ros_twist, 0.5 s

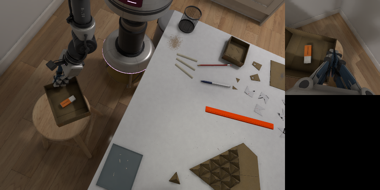R 542 -104 735, 37 -33 -87, -66 -75 1, 2. Camera 790 243 1521, -40 -2 -92, -38 91 15

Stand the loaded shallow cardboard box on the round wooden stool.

twist: {linear: {x: 0.003, y: -0.126, z: -0.177}, angular: {x: 0.00, y: 0.01, z: -0.03}}
gripper: {position: 0.000}
